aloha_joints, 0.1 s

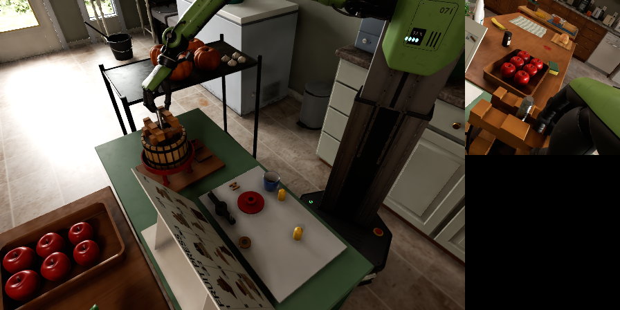R joints -51 104 63 22 124, 451 -645 259, 9 14 -99, 94 -33 4, 16, tips 15 31 124, 24 62 125, 6 62 125, -10 43 56. Torso joints 798. Base. Camera 973 -19 771, -61 -40 -68, -54 84 -2
[-0.894, 1.810, 1.097, 0.382, 2.168, 0.17, 0.015, 0.031, 0.124, 0.024, 0.062, 0.125, 0.006, 0.062, 0.125, -0.010, 0.043, 0.056, 0.798, 0.000, 0.000, 0.000]

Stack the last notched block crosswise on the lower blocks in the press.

[-0.893, 1.806, 1.120, 0.342, 2.148, 0.02, 0.017, 0.055, 0.115, 0.022, 0.050, 0.121, 0.005, 0.050, 0.120, -0.010, 0.043, 0.056, 0.797, 0.000, 0.000, 0.000]
